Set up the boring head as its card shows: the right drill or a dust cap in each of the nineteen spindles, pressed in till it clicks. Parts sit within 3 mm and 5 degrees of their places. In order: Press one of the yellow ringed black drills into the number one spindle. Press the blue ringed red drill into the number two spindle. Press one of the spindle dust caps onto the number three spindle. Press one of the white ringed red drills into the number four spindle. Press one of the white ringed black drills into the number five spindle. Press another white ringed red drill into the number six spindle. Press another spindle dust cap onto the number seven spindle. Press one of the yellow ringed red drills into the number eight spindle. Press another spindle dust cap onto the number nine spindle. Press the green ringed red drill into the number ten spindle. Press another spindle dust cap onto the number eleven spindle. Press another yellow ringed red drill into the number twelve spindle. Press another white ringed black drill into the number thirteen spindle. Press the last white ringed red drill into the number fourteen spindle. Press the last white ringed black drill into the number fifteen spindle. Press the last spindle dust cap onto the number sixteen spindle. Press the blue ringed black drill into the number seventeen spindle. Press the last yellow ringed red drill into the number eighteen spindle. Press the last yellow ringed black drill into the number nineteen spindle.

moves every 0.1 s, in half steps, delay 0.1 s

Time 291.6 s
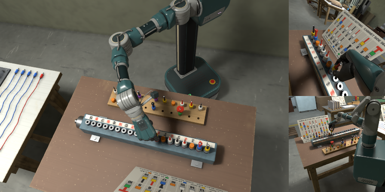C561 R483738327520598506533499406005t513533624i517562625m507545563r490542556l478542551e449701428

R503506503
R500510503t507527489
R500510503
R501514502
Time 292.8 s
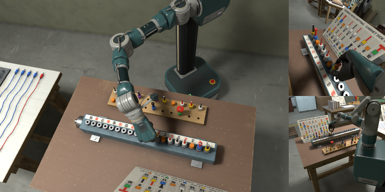C561 R483740327522597508533500406005t514533624i518561625m507545563r490542556l478542551e450702426

hold
hold
R501490504501500502500
R501486504
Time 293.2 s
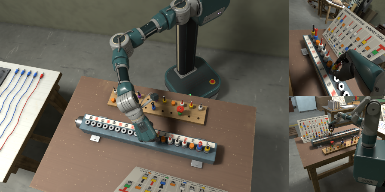C561 R483740327522597508533501405005t513534624i519562625m507545563r490542556l478542551e450702426

R501488504t507527489i502474489
hold
hold
hold
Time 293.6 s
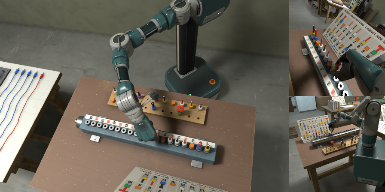C561 R483738327521597509533501405005t515533624i515562625m507545562r490542556l478542551e450702426

R503492503
R503486503
Rt502527489
hold
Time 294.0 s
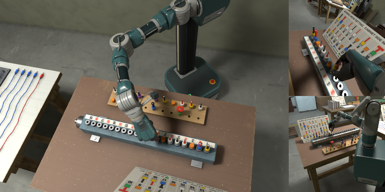C561 R483737327521597508533501405005t516533624i515562625m507545562r490542556l478542551e450701426

hold
R501500504496500501500
R500502506491500502500
R499502508491500502500
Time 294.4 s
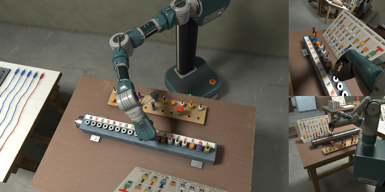C561 R483737327521598507533499405005t515533624i515562625m507545562r490542556l478542551e450701426

R501502507491500502500
hold
hold
R501498502
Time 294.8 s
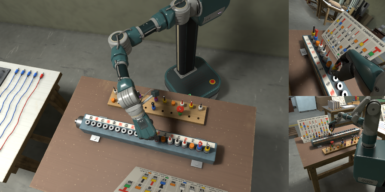C561 R483738328519598502533495406005t515533624i515562625m507545562r490542556l478542551e448701429

hold
Rt502527489i505474488
R503500503
hold
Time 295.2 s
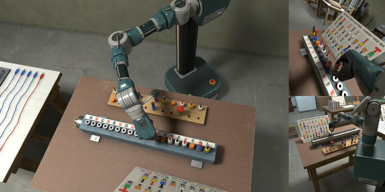C561 R483738327519598502533495406005t515533624i516562625m507545562r490542556l478542551e448701429

R501504502
R501508502
R501510502
R501508504
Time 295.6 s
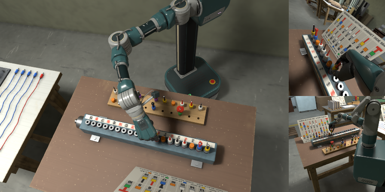C561 R483740327519598502533495406005t514533624i516562625m507545562r490542556l478542551e448701429

R501508504
R501510504
R501510502
R501510502
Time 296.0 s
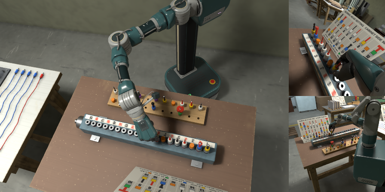C561 R483742327520598502533495406005t514533624i516562625m507545562r490542556l478542551e448702429

R501508502
R501508504
R501512504
R501498502
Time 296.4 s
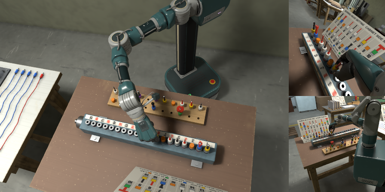C561 R483743327520598501532495406005t514533624i516562625m507545562r490542556l478542551e448702429

R500496503
hold
R501498504
hold
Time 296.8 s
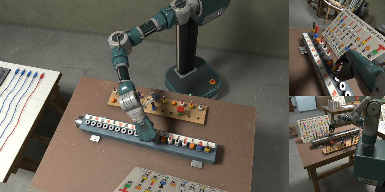C561 R483743327520598502533495406005t514533624i516561625m507545562r490542556l478542551e448702429

hold
R501500504
R501504504
R500508503
R500514503
R500518503
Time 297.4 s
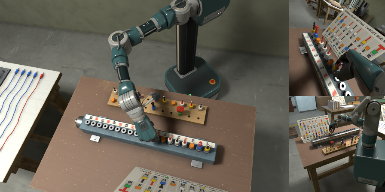C561 R483743327520598502533495406005t514533624i516561625m507545562r490542556l478542551e448702429

R500522503
R501526502
R500528503t503525490
R500500500500500500500t504527489i504475490
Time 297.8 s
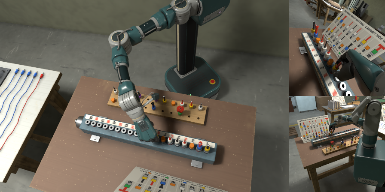C561 R483744327520598501532494406005t514534624i516562625m507545562r490542556l478542551e448702429

R501498502501500502500
hold
hold
hold
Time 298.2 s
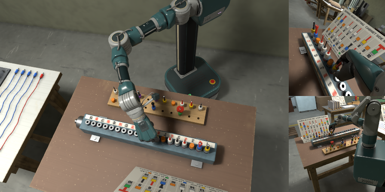C561 R483744327520598501532495406005t514533624i515562625m507545562r490542556l478542551e448702429

hold
R501496504501500502500
R501492504
R500490503
hold
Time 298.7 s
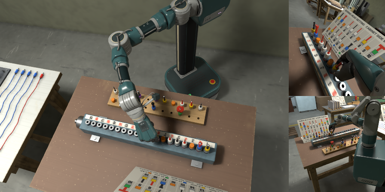C561 R483743327519598502533496406005t513534624i515562625m507545562r490542556l478542551e448702429

hold
R501494504t502514495i502487495
Rt500501500i500499500
Rt500499500i500501500
R500494503t500498500i500501500
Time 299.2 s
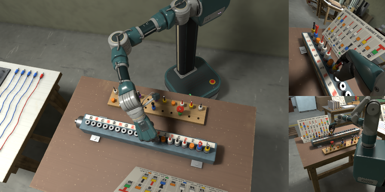C561 R483743327519598502532495406006t513533624i515563625m507545562r490542556l478542551e448702430

R500494503t500498500i500501500
R503490503t500498500i500502500
R503472503t501494500i500505500m500499504r500500503l500499503
R503448503m500499506r500499504
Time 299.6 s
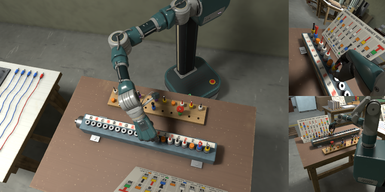C561 R483742327519598502532495405010t513530624i515566626m507545562r490542556l478542551e448701429

R501422504i500502500m500500507r500497504l501498506
R504412510t501499500i500499500m500500506r500499505l500499503
R517438541502500499500m500500502r500499505l500500503
R532476573m499500502r500500504l500500502
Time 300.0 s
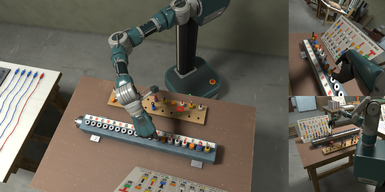C561 R483727328519598502532495406016t514525624i515569626m507544570r490540561l478540556e449701428

R538506589502500499500m499500502
R541524592503500497500r500500502l501500501
R542536591505500496500m500500502l501500501e473498569
R541538589505498496500m500500502e479500564
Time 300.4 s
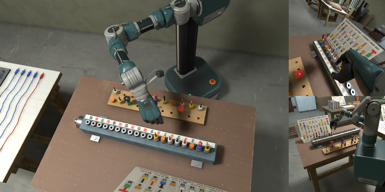C561 R491728347521598503532496405016t515525624i515569626m506543573r490540566l478540558e441700444

R541538589e482502564
R541540589503500497500l500499501
R541540586505500496500
R539542581
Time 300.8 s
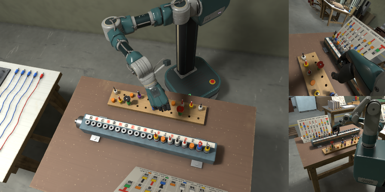C561 R498735364522597505532497405016t515525624i515569626m506543574r490540566l479540559e438700455

R530542564
R520538544
R510522521503500500500
R505508506
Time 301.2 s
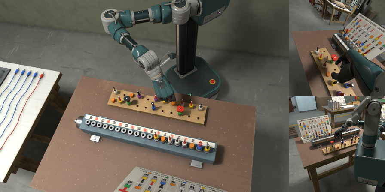C561 R504744378523597506532498405016t515525624i515569626m506543574r490540566l479539559e437698465

hold
hold
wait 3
R502500499
hold
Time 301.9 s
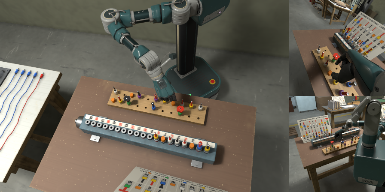C561 R505745378523597508532500405016t515525624i515569626m506543574r490540566l479539559e437698464

hold
hold
R504520502
R506542500
R504564502e502504490
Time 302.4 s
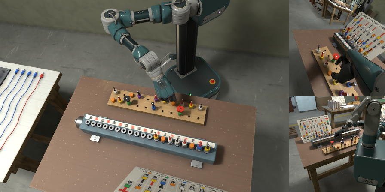C561 R505748378523597508532500405016t515525624i515569626m506543574r490540566l479539559e437698464

R501574502e501504492
R501566502e502504487
R501548502e502498487
R503522500e500500494
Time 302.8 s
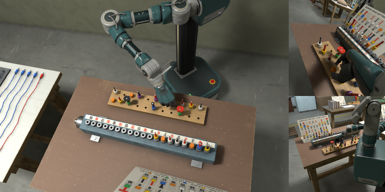C561 R505762378523597508532500405016t515525624i515569626m506543574r490540566l479539559e437698461

Re500498497
hold
hold
R500502503t501503500i500497500
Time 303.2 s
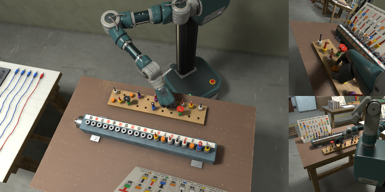C561 R505764378523597508532500405016t515525624i515569626m506543574r490540566l479539559e437698461

Rt500505500i500495500
R500502503i500494500
Rt500504500i500494500
R501502502t500504500i500496500
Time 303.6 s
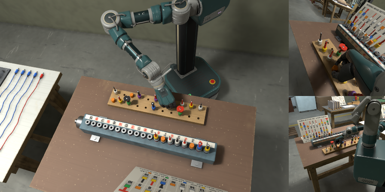C561 R505764378523597508532500405010t515529624i515564626m506543574r490540566l479539559e437698461

Rt501505499i501494498r500500499
Rt502515495i503484494m500500497r500500497l500501498
R501500502t503525490i505475489l501500497
R501494502t503527489i505473488m500500497r500500497l501500497
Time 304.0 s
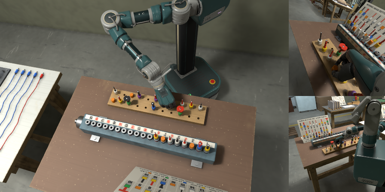C561 R505765378523597508532500405007t515531624i516562625m506543574r490540565l479539559e437698461

R501484502t502527489m500500497r500500497l501501498
R503466500m500500497r500500497l500500498
R500446500t502519493i504480492m500500497r500500497l500500498
R484426490t501511496i502487496m500500497r500500497l500500498e498510515
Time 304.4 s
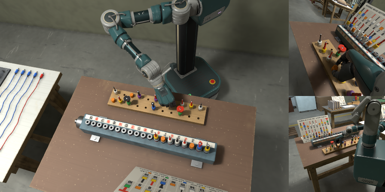C561 R505761378523597508532500405006t515532624i515561625m506544570r490540561l479540555e437697462

R463418482m500500497l500501498
R441430469m500500497r500501497l500501498
R426448461i502488496m500500497l500501498
R417462453t501513497m500500497
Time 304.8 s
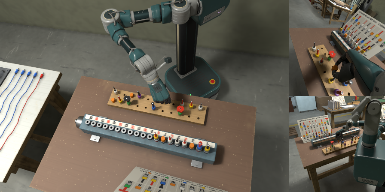C561 R497746374523597507532499405007t515531624i515561625m506544566r491540558l479540553e436699465

R416470449m500501498r499501499l500501499
R423476440501500502500t501514496i502486495e504514459
R433480429t502517495i503483495r499502499
R452484415t502520493i503481493
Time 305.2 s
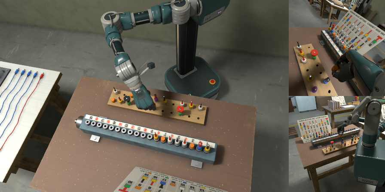C561 R478738360523597508533500405007t515531624i515561625m506545563r490541556l478542551e438701456

R472490405t503523492i504478492
R497496399t503525491i504476490
R512502402t503527489i505473488
R515510420
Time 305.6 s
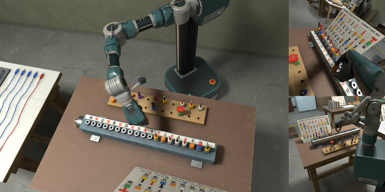C561 R473737342523597509533500406006t515532624i519561626m506545563r490543556l478542551e442701441

R512516444t507526489
R506510473
R503502495
hold
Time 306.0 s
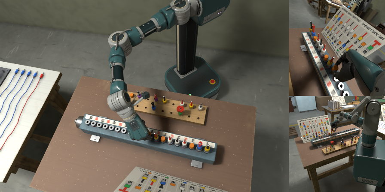C561 R475739329523597509533501405006t514532624i515561625m506545563r490543556l478542551e448701429

hold
hold
hold
hold
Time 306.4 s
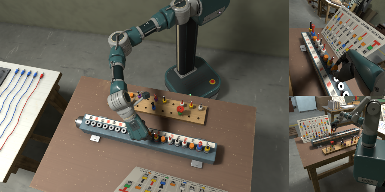C561 R475739329523597508532500405006t516532624i515561625m506545563r490543556l478542551e448701429

hold
R501496504t502519493i504480492
Rt501512497i502488496m500500499r500501499
hold
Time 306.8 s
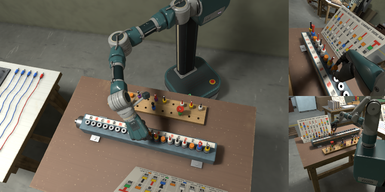C561 R475739329523597508532500405007t516532624i516561625m506545563r490543556l478542551e448701429

hold
R503500503497500500500
R500502503496500501500
R500504503494500502500
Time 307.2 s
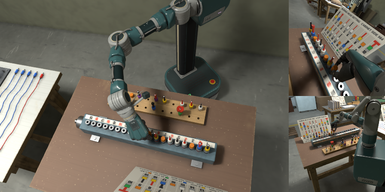C561 R475739329523597507532500405008t516531624i515561625m506545562r490543555l478542551e448701429

R500504503493500501500
R501506504494500502500
R501508504
R503510503
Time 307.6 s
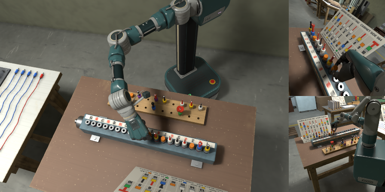C561 R475741329521598503532496405008t516531624i515561625m506545562r490543555l478542551e447701431

R501510502
R500508503
R501508504
R503510503
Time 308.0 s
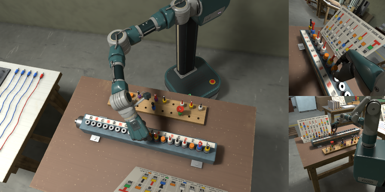C561 R475743329521598503532496405008t516531624i515561625m506545562r490543555l478542551e447701431

R501510502
R501510502t500513496m500500501
R501512504t500514495i502486495
R500516503t500517494i503484494
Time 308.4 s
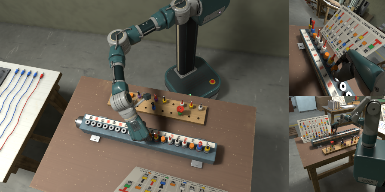C561 R475745329521598503532496405007t516531624i515561625m506545562r490543555l478542551e447701431

R500520503t500519494i503481493
R500524503t501522493i504478492
R500528503t501524491i504476490
R501530502t502527490i505473488
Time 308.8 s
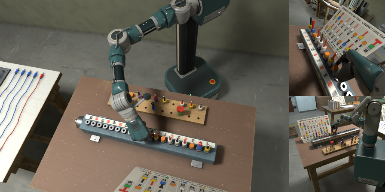C561 R475746329522598502532495405007t516531624i516561625m506545563r490543555l478542551e447701431

R503498500501500502500
R504492502
R500498500500500500500
hold
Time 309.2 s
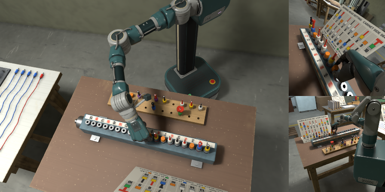C561 R475746329521598503532496405007t513531624i516560625m506545563r490543555l478542551e447701431

R498498501
hold
R500496503
R500490503
R500486503
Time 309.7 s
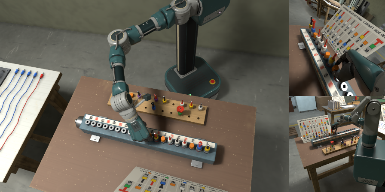C561 R475746329522598503533496406007t513531624i516560625m506545563r490543555l478542551e447701431

hold
R497486503
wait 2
R498488501t503517494i503484494
Rt500503499i500497499
R498490501t500499500i500501500
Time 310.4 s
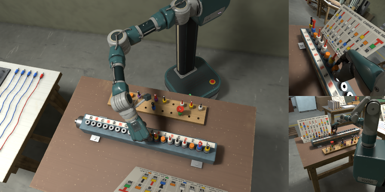C561 R475746329521598503533496406007t513531624i516561625m506545563r490543555l478542551e447701432

Rt500499500i499501500
R500492503t500499500i500501500
R501490502t500498500i500502500
R503472503t501493500i500507500m500499503r500498502l500499502
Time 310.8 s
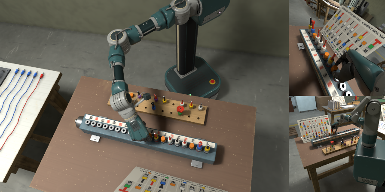C561 R475745329522598502532495405010t513529624i516563626m506545563r490543555l478542551e447701432

R501448504t502489500i500512500m500497504r500499504l501498503
R501422504i499510500m500498507r500498507l501498506
R505410506m500500506l500499504
R525420523501500502500m500501506r500500502
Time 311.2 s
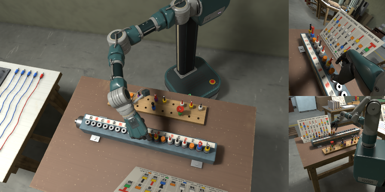C561 R475735329522598502532495405024t514520624i515574626m506542567r490541560l479540554e447701431

R544444541m500501504r500500502l500500502
R560480556501500502500t501500500r500500502
R570514561501500502500
R574536563503500503500r500500502l501500501
